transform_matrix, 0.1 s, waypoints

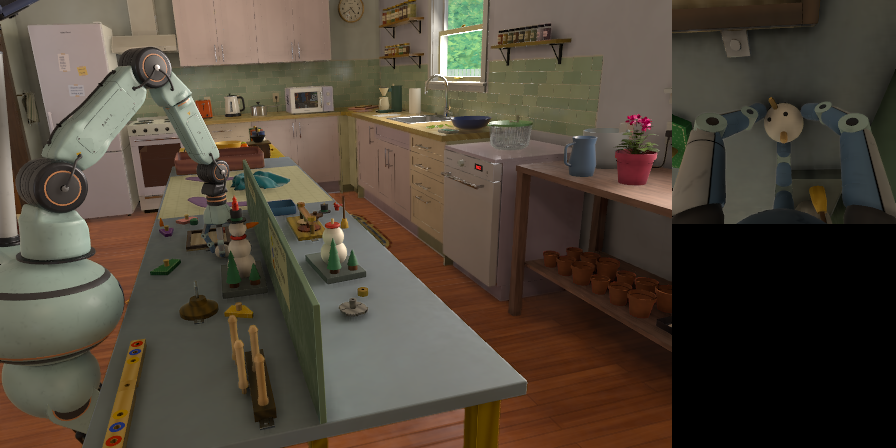R 428 24 26, 0 0 -100, 42 -91 0, 46, tips 0 -31 147, 27 15 147, -27 15 147. Base. Camera -411 -1267 554, 69 66 -30, 68 -74 -5
matrix: 0.908 0.418 -0.001 0.428 0.418 -0.908 -0.002 0.024 -0.001 0.001 -1.000 0.026; gripper: 0.046; thumb: 0.000 -0.031 0.147; index: 0.027 0.015 0.147; middle: -0.027 0.015 0.147
base: 0.000 0.000 0.000

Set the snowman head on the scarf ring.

matrix: 0.905 0.426 0.000 0.428 0.426 -0.905 -0.002 0.024 -0.001 0.002 -1.000 0.026; gripper: 0.031; thumb: 0.000 -0.025 0.147; index: 0.023 0.013 0.147; middle: -0.023 0.013 0.147
